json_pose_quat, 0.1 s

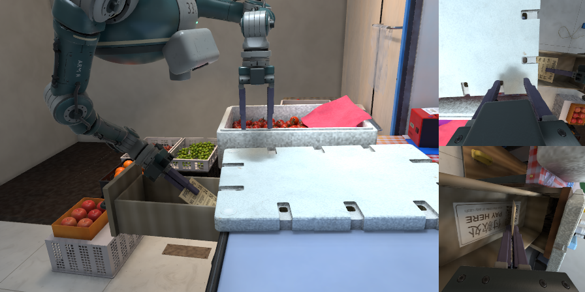R 100 18 803, 77 0 -64, 64 0 77, 2. L 273 32 993, 0 -9 -100, -98 -20 1, 52. Camera 375 -784 1237, -22 91 -34, 97 22 -5
{"right": {"position": [0.100, 0.018, 0.803], "rotation": [0.299, 0.641, 0.640, 0.300], "gripper": 0.002}, "left": {"position": [0.273, 0.032, 0.993], "rotation": [0.033, 0.773, -0.633, 0.029], "gripper": 0.052}}

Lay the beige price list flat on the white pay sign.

{"right": {"position": [0.102, 0.019, 0.802], "rotation": [0.298, 0.641, 0.640, 0.300], "gripper": 0.041}}
